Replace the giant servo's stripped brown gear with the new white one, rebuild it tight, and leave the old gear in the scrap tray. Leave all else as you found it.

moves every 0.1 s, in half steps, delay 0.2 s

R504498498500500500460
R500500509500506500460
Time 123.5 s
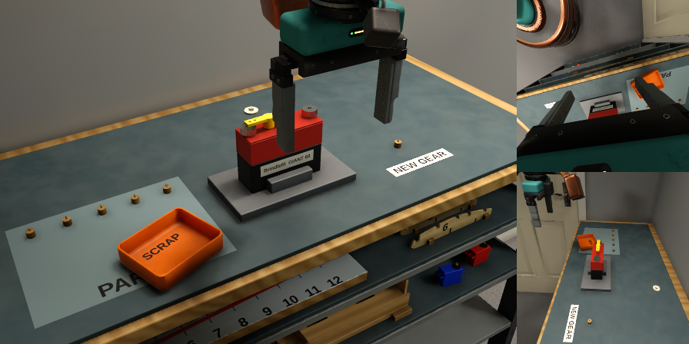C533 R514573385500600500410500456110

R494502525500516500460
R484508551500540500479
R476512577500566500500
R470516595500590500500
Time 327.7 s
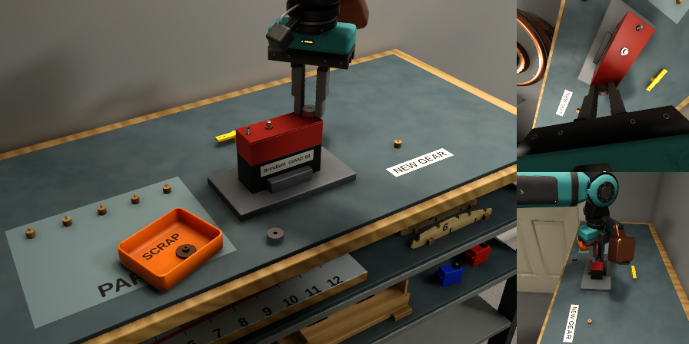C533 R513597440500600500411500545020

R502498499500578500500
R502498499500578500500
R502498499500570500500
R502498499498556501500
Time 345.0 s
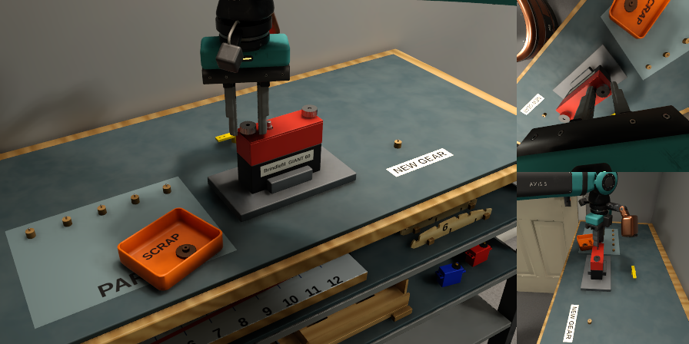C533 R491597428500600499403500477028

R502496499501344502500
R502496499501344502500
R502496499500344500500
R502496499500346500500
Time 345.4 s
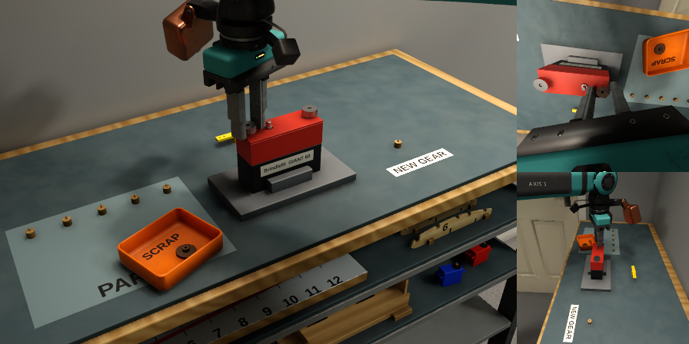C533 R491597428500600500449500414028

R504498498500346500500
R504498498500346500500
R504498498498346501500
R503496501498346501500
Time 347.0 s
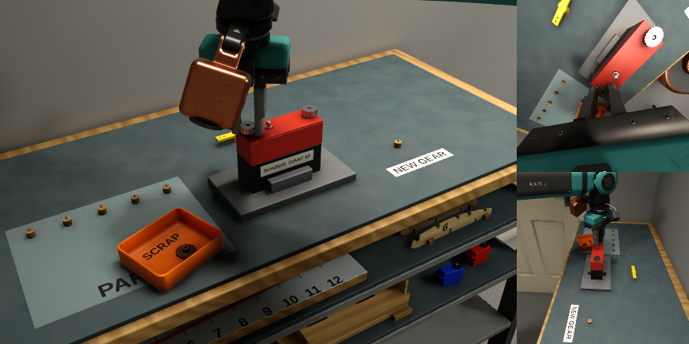C533 R491597428500600500594500465021

R504498498500656500500
R504498498500656500500
R504498498500656500500
R504498498500656500500
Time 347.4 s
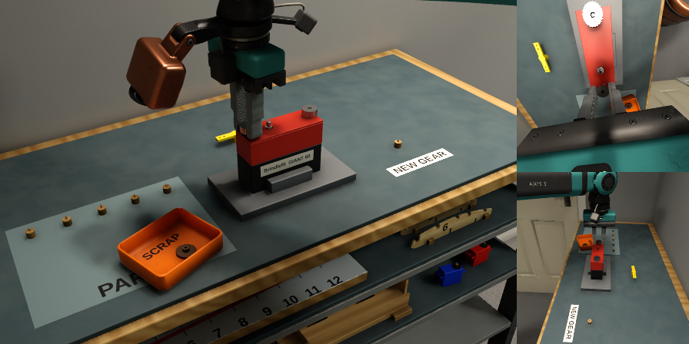C533 R490597428500600500539500408021

R504498498500654500500
R504498498500654500500
R504498498500654500500
R504498498499656498500
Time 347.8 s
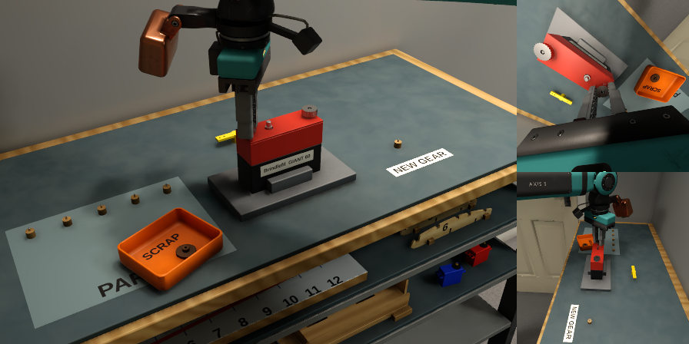C533 R490597428500600500461500408021

R504498498499656498500
R504498498499656498500
R504498498500656500500
R504498498500654500500
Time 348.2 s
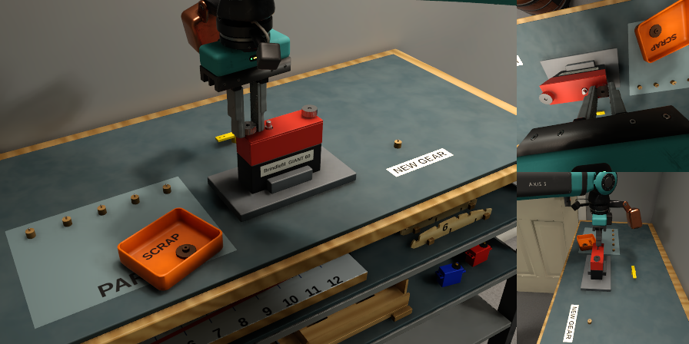C533 R491597428500600500406500465021

R504498498499654498500
R504498498499654498500
R504498498499654498500
R504498498499654498500
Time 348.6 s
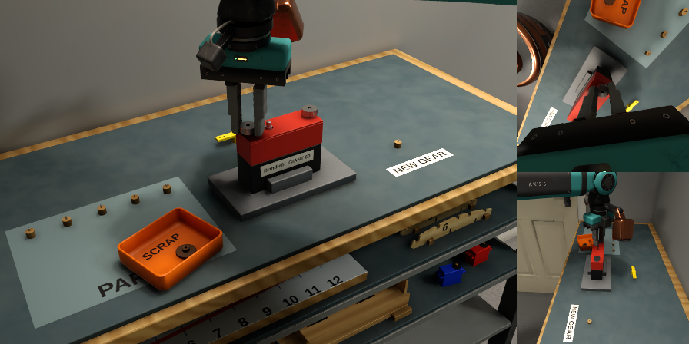C533 R491597428499600500410499544021

R504498498499654498500
R504498498497656499500
R504498498498642501500
R504498498498602501500
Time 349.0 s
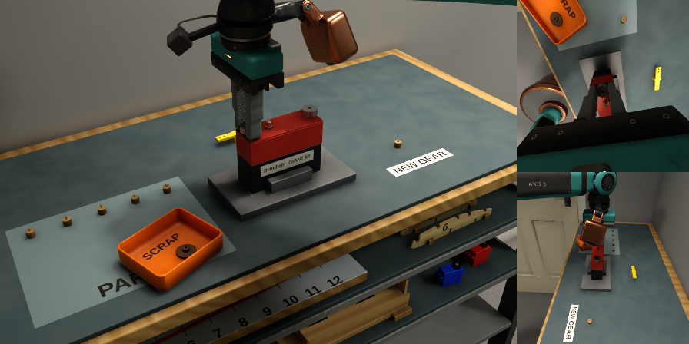C533 R491597428500600500470500595021

hold
hold
hold
hold
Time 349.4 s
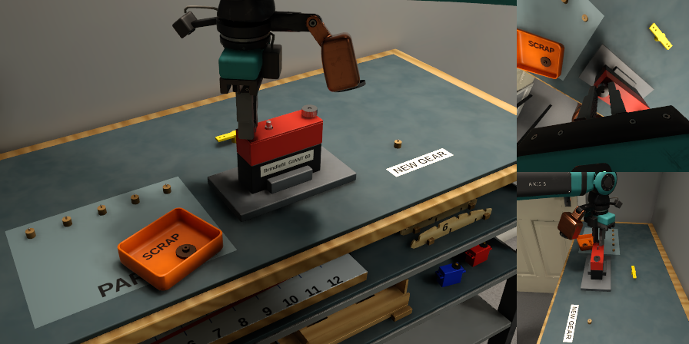C533 R491597428500600500522500598021

hold
R504496498500456500510
R504496498500410500508
R504496498500370500500
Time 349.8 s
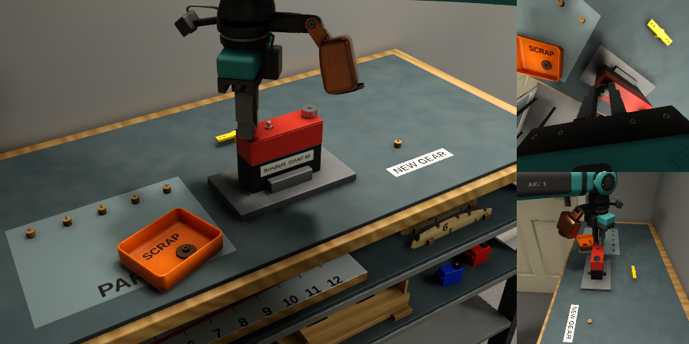C533 R491597428500600500521500598024

R502496499500354500500
R502496499500348500500
R502496499500346500500
R502496499501346502500
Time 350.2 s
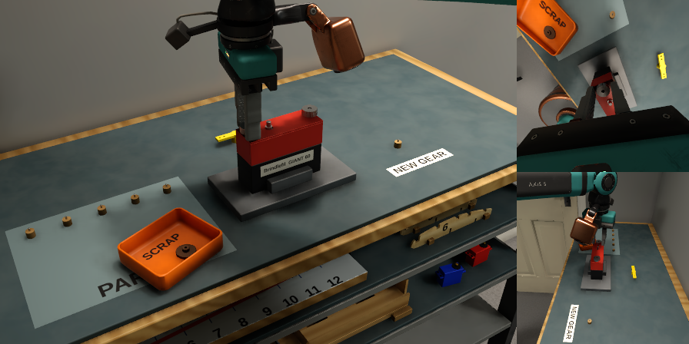C533 R491597428500600499453501588029

R502496499501346502500
R504496498501346502500
R504496498501344502500
R504498498501344502500
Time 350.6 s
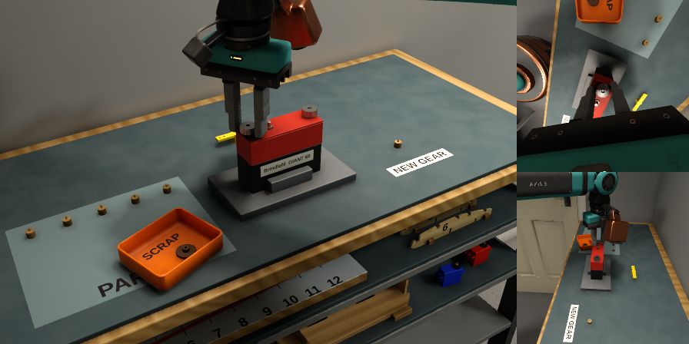C533 R491597428500600499404500527029

R502498499501344502500
R502498499501346502500
R502496499501346502500
R504496498501346502500
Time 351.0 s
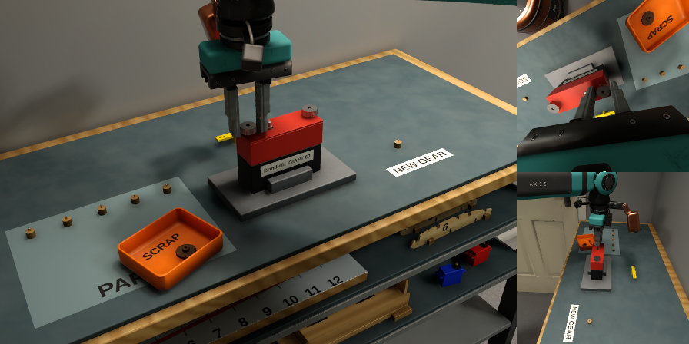C533 R491597428500600500414500449029

R504496498500346500500
R504496498500346500500
R502496499500346500500
R503496501498346501500
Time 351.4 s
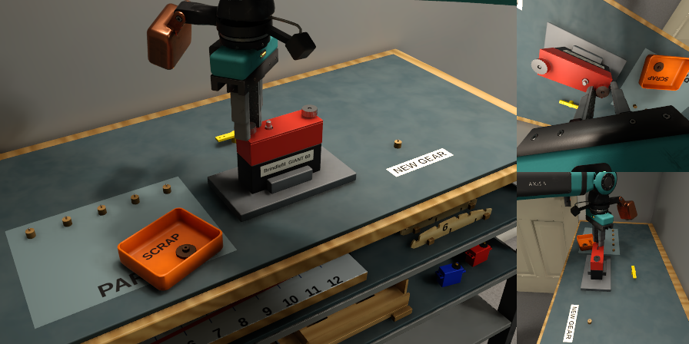C533 R491597428500600500477500403029

R503496501498346501500
R503496501498346501500
R502498499500344500500
R504496498500344500500
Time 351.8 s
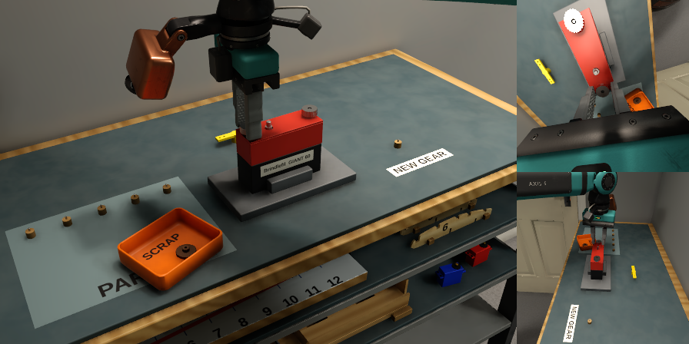C533 R491597428500600500555500416029

R504496498500344500500
R504496498500346500500
R502496499498348501500
R502498499500402500500
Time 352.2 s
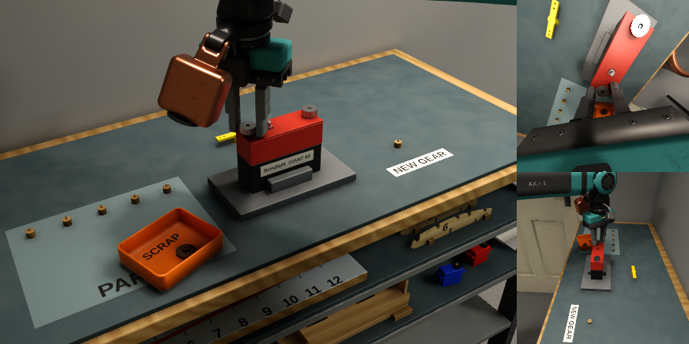C533 R491597428500600500598500483029

R502498499500488500500
R502498499500572500487
R502498499500624500500
R504496498500646500500
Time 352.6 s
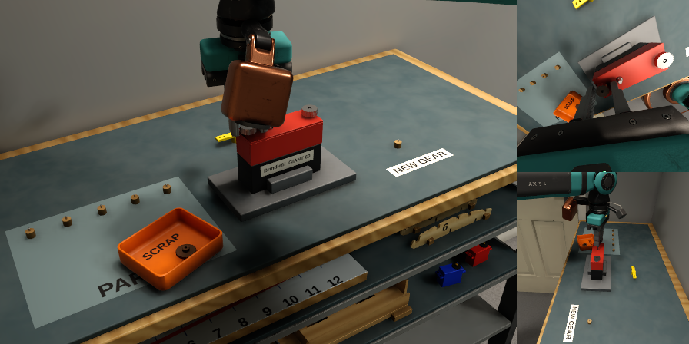C533 R491597428500600500599500511021

R504496498500652500500
R504496498500654500500
R504496498500654500500
R504496498500654500500
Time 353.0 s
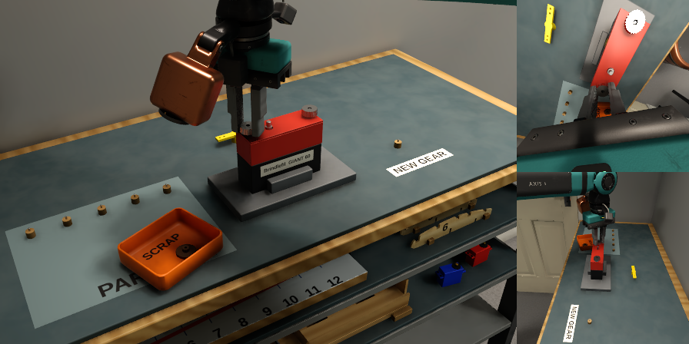C533 R490597428500600500579500438020

R504496498500654500500
R504498498500656500500
R504498498500656500500
R504498498500656500500
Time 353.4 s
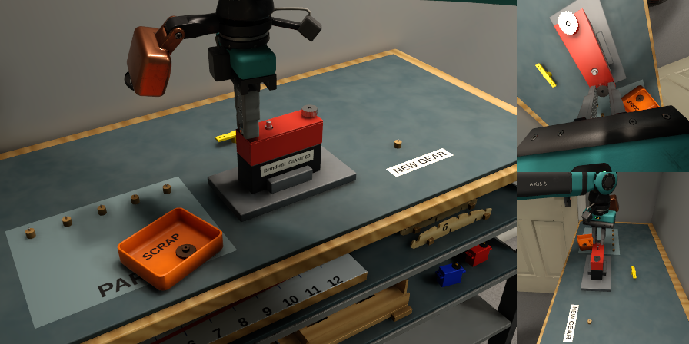C533 R490597428500600500510500400020

R504498498500654500500
R504498498500654500500
R504498498502654499500
R504498498501654497500
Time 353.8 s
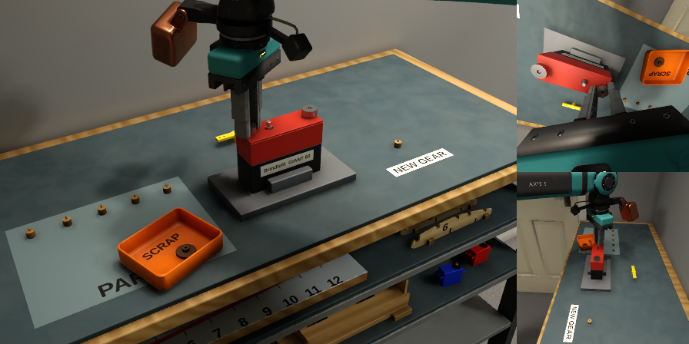C533 R491597428500600499435499424020

R504498498499654498500
R504498498499654498500
R504498498499656498500
R504498498499656498500
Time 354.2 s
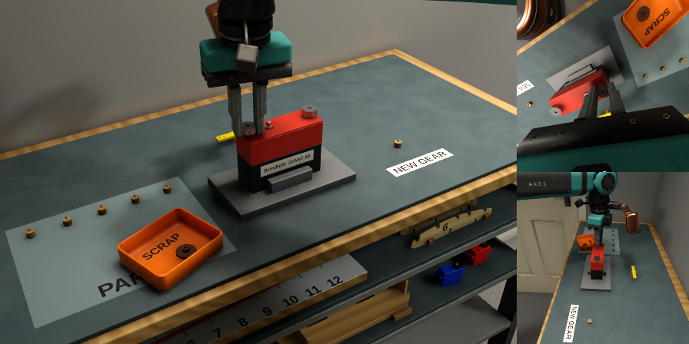C533 R491597428499600500400499495020

R504498498499656498500
R504498498499654498500
R504498498499654498500
R504498498499654498500
